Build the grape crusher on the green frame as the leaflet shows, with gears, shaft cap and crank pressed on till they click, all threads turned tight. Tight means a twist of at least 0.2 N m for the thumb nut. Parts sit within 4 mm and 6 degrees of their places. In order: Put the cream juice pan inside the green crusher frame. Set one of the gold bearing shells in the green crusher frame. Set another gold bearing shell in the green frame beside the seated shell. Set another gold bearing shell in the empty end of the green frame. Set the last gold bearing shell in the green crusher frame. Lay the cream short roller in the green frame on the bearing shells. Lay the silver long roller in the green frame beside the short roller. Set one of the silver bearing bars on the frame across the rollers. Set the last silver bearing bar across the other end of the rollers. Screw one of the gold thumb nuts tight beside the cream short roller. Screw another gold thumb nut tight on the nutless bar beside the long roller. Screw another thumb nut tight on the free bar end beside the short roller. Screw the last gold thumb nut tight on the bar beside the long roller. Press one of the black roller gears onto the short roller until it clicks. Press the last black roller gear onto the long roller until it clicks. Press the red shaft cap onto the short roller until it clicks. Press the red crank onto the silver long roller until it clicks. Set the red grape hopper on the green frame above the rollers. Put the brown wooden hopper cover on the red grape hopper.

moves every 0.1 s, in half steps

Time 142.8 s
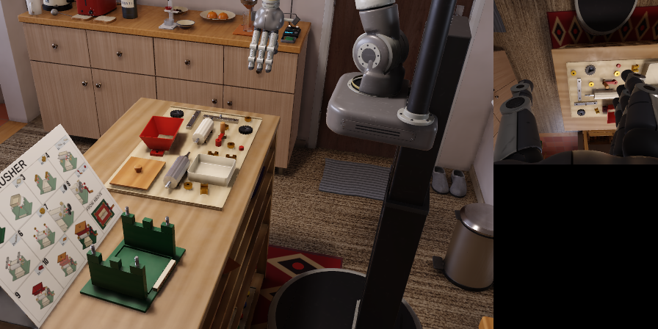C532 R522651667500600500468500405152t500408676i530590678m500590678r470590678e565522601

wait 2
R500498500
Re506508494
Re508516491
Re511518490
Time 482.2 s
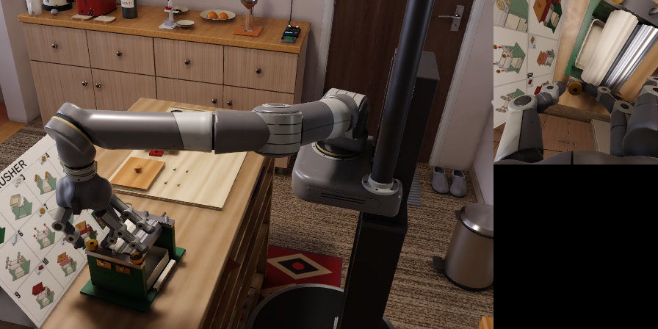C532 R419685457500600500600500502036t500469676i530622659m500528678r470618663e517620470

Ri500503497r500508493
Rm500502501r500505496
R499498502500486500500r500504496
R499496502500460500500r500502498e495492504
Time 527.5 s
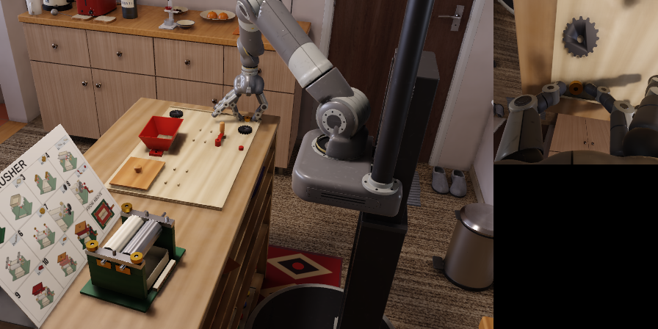C532 R507713674500600500400500507034t500470676i530624657m500527678r470624657e509585594

R497502501t500505500m500496500
Rt500505500m500496500
R497502501t500505500m500496500
Rt500505500m500496500
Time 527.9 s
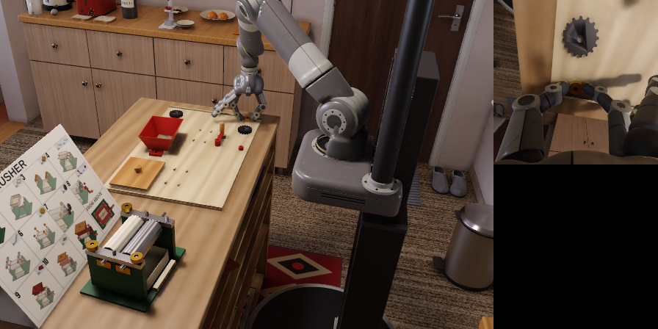C532 R507713674500600500400500507024t500475676i530624657m500522678r470624658e509585594

Rt500505500m500499500
Rt500506498i500498502m500491497r500499500
Rt500513495i500493506m500480492r500496503
R498500499t500518492i500493506m500471487r500493506
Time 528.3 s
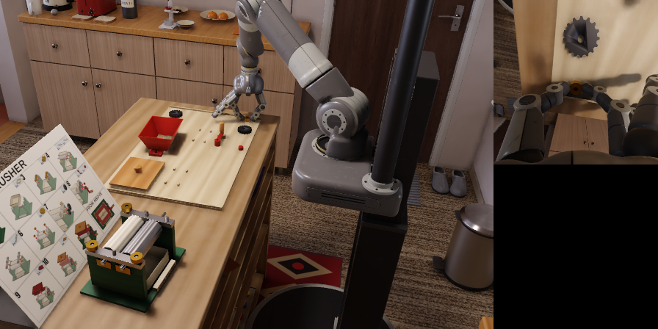C532 R507713674500600500400500507020t500477676i530621661m500520677r470618663e509585594

R500496500i500492506r500493505
R500488500t500518493i500492506m500472488r500494504
R500480500i500492506r500495504
R500480500i500492505r500492505
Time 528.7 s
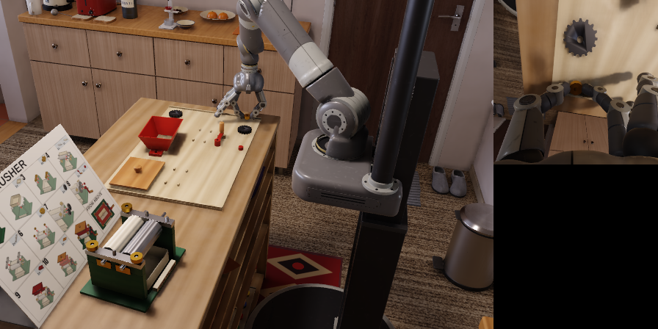C532 R507710674500600500400500507019t500478675i530611668m500520677r470611668e510584593

R500482500i500492505
Ri500492505
R500496500i500492505r500495502
hold
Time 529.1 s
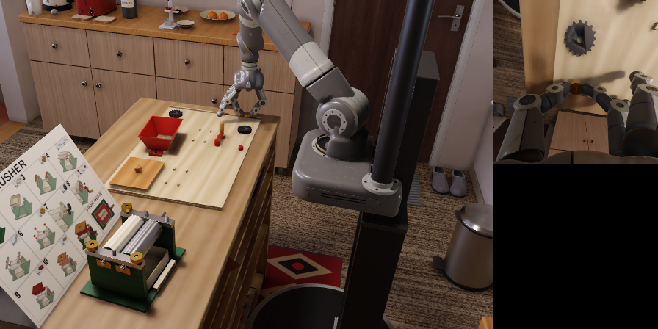C532 R507709674500600500400500507019t500478675i530601674m500520677r470602673e510583592

Ri500497501m500471487r500495502
Ri500506496r500508495
Ri500511493r500511493
Ri500511493r500511493
